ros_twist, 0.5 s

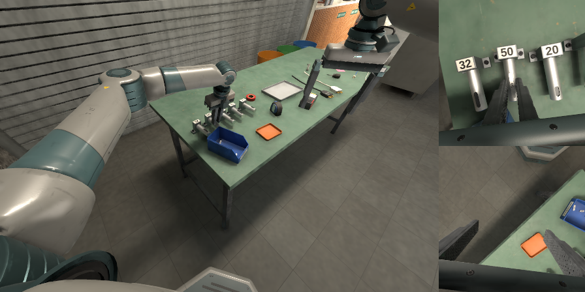R 657 -191 276, 0 0 -100, 0 100 0, 128. L 772 206 59, 14 19 -97, 78 -62 0, 16. Camera 135 20 564, 67 18 -72, 25 -97 0

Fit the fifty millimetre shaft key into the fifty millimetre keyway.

right_twist: {linear: {x: 0.000, y: 0.000, z: 0.000}, angular: {x: 0.00, y: 0.00, z: 0.00}}
right_gripper: {position: 0.128}
left_twist: {linear: {x: 0.003, y: 0.003, z: 0.017}, angular: {x: -0.28, y: 0.22, z: 0.00}}
left_gripper: {position: 0.016}
